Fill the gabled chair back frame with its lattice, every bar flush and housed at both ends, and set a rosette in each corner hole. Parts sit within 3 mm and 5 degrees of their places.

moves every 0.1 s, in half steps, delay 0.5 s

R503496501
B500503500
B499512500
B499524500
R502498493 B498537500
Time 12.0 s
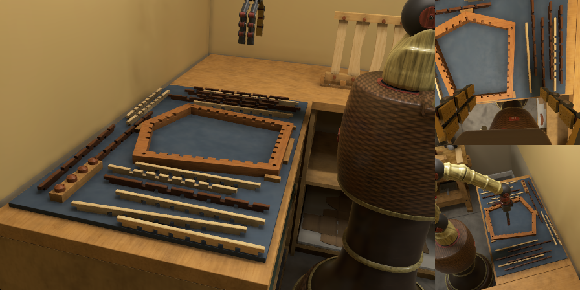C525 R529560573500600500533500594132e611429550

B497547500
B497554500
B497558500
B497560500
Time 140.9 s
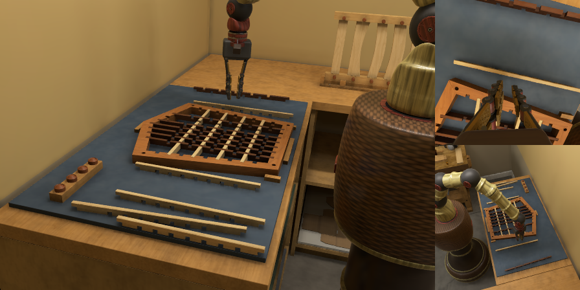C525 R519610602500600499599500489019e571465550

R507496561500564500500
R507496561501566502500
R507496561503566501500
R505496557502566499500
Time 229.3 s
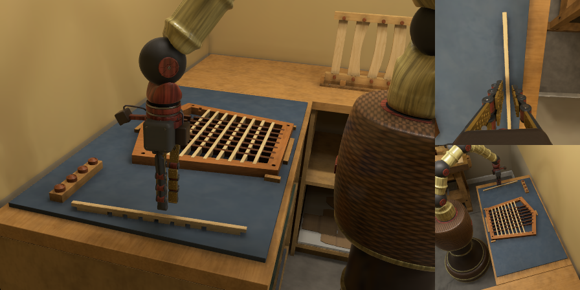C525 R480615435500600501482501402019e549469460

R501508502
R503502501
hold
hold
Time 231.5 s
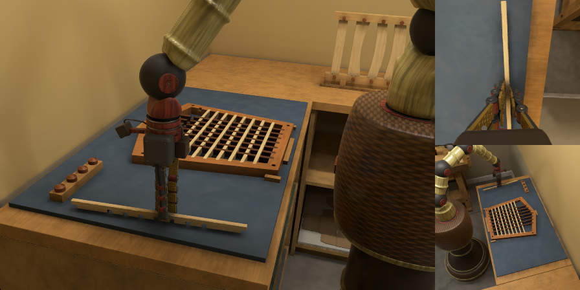C525 R480618435500600501482501402009e548470460

R497496644500562500500
R497498644502562499500
R499496643502562499500
R499496643502564499500
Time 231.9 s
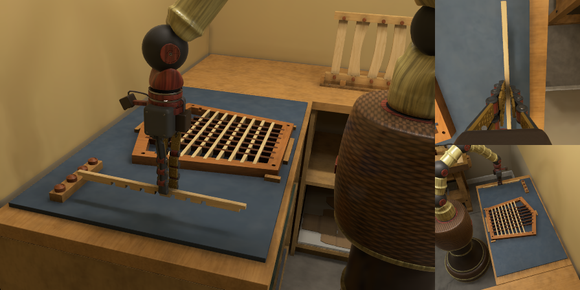C525 R480608446499600500465500406009e551463469

R500498645503564501500
R498498645503564501500
R498498645502562499500
R497496644502562499500
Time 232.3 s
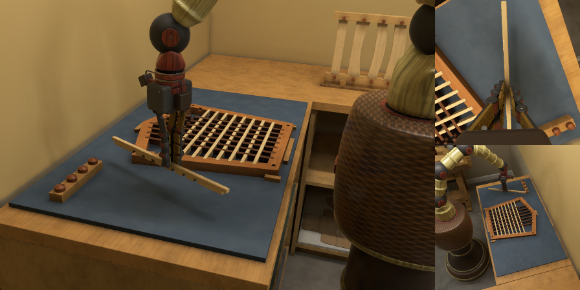C525 R479608475500600499429500430009e551461484

R497498644502562499500
R496500640503562501500
R499510624502554499500
R500518599504544499500
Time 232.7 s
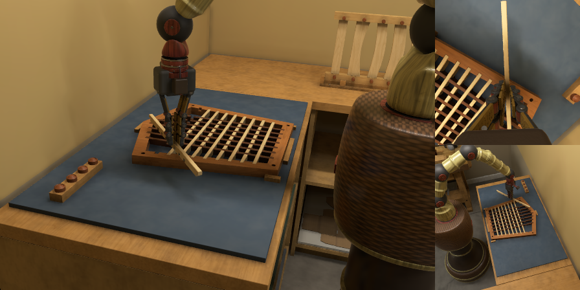C525 R478608504500600499405500468009e550462499

R500520561504526499500
R498514528503512501500
hold
R502498499
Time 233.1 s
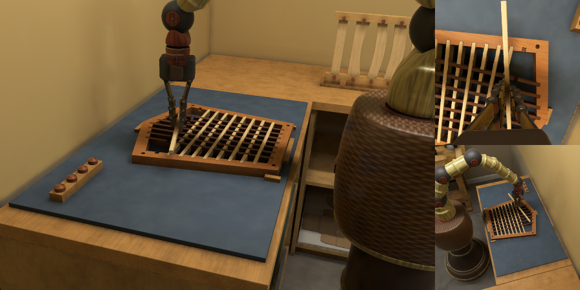C525 R478608532500600499401500510009e550465514

hold
hold
hold
hold
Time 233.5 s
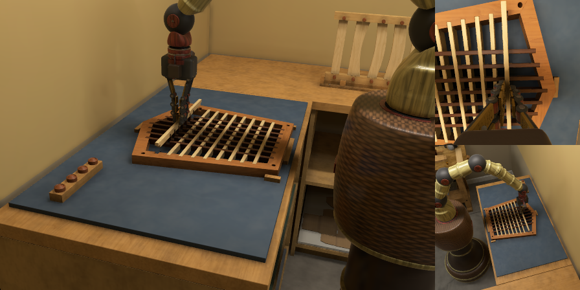C525 R477612543501600500404501526009e548468518

R501502497498502486500
R503508495493502473500
R501514497495500477500
R502516499497500490500
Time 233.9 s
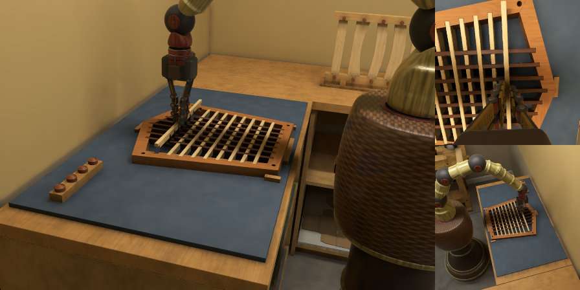C525 R477612543500600500404500526009e548468518

R505508503
R508502506
R507502508500500500500
R505504509
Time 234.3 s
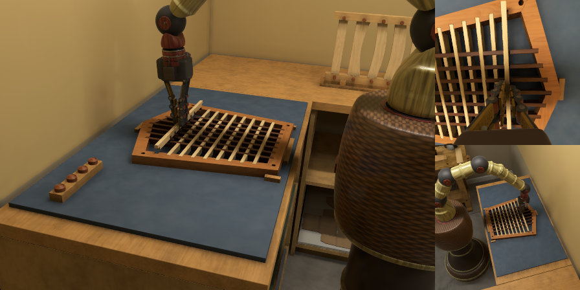C525 R477614542513599497405514527009e542474519

R502504508
R504506505
R503506503
R503504503
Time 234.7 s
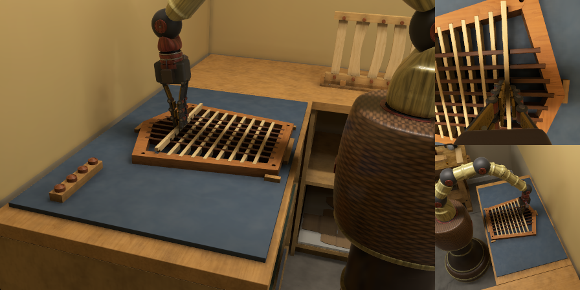C525 R478616543513599497405514527009e542475520

R502502499
R501502497
R500502494
R499502492
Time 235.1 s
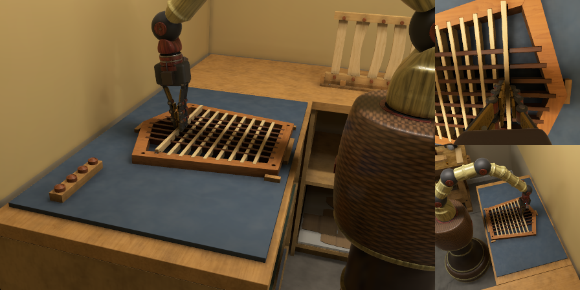C525 R478617543514599497405514527009e541476520

R499502496
R497502499
R498502501501500502500
R497502503501500504500
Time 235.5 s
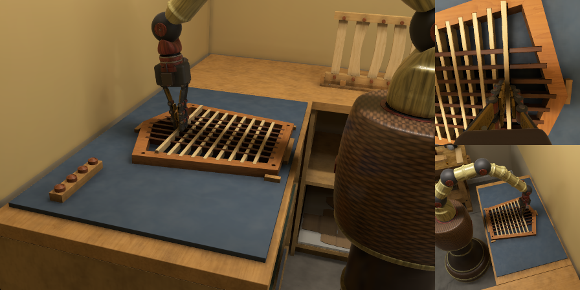C525 R477617543514599497405514527009e541477520

R497502503503500510500
R501500502504500513500
R503496501505500517500
R504496501505500517500
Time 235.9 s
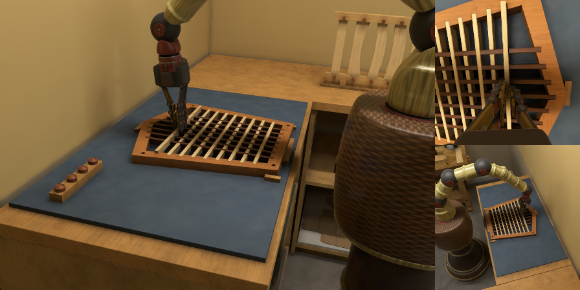C525 R477618543514599497405514526009e541477520

R504496501504500513500
hold
hold
hold
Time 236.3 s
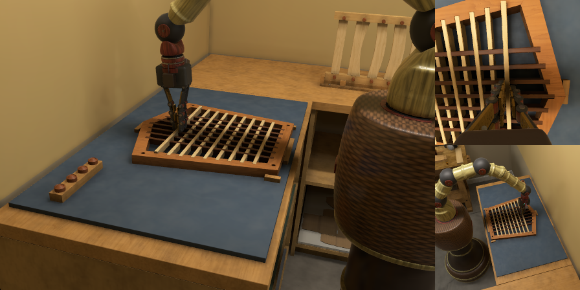C525 R477618543507600499404507527009e543474519

R503498501500500500524
hold
hold
hold
